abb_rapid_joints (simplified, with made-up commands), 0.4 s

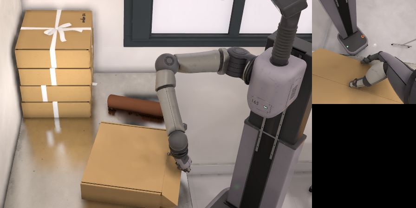R joints 98 42 54 101 -77 -71 -44, 384 -176 70, -18 -64 -74, -26 76 -60, 63, tips 14 -1 105, 19 69 108, 5 81 106, -9 36 47. Torso joints 823. Camera 1465 542 1409, -61 -48 -63, -65 76 5
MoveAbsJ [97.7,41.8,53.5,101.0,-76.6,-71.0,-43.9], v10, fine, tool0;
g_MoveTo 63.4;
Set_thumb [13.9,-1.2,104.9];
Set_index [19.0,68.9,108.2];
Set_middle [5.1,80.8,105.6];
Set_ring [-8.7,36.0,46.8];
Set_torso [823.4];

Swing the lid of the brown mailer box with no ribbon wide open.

MoveAbsJ [94.3,42.0,56.4,102.9,-78.3,-70.5,-41.3], v60, fine, tool0;
g_MoveTo 46.7;
Set_thumb [13.9,27.1,104.2];
Set_index [19.0,70.8,108.1];
Set_middle [5.2,71.8,105.6];
Set_ring [-8.7,36.0,47.8];
Set_torso [828.8];
